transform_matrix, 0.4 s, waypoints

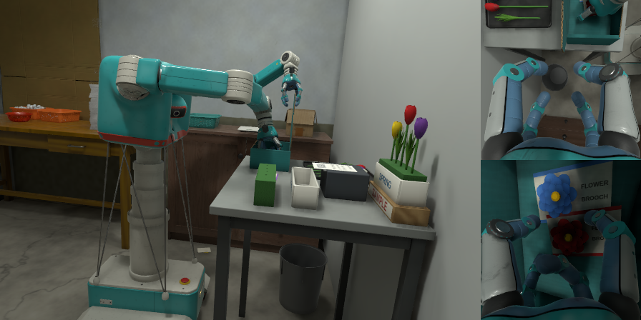R 501 -33 801, 24 -28 -93, -61 70 -37, 10, tips 0 -40 123, 45 0 126, 0 -17 79, -38 0 125. L 579 180 1021, 7 -49 -87, -76 -59 28, 45, tips 0 29 123, 29 0 123, 0 -29 123, -29 0 123. Base. Camera 444 -1220 1043, -5 98 -21, 100 7 6
right matrix: -0.752 -0.612 0.244 0.501 -0.659 0.697 -0.282 -0.033 0.002 -0.373 -0.928 0.801; gripper: 0.010; thumb: 0.000 -0.040 0.123; index: 0.045 0.000 0.126; middle: 0.000 -0.017 0.079; ring: -0.038 0.000 0.125
left matrix: 0.649 -0.757 0.071 0.579 -0.636 -0.592 -0.495 0.180 0.417 0.276 -0.866 1.021; gripper: 0.045; thumb: 0.000 0.029 0.123; index: 0.029 0.000 0.123; middle: 0.000 -0.029 0.123; ring: -0.029 0.000 0.123
base: 0.000 0.000 0.000

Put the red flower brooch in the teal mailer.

right matrix: -0.752 -0.611 0.247 0.503 -0.659 0.699 -0.279 -0.033 -0.002 -0.372 -0.928 0.828; gripper: 0.009; thumb: 0.000 -0.040 0.124; index: 0.041 0.000 0.127; ring: -0.038 0.000 0.126
left matrix: 0.794 -0.605 0.057 0.556 -0.530 -0.737 -0.420 0.204 0.296 0.303 -0.906 0.996; gripper: 0.095; thumb: 0.000 0.057 0.124; index: 0.057 0.000 0.123; middle: 0.000 -0.057 0.123; ring: -0.057 0.000 0.123
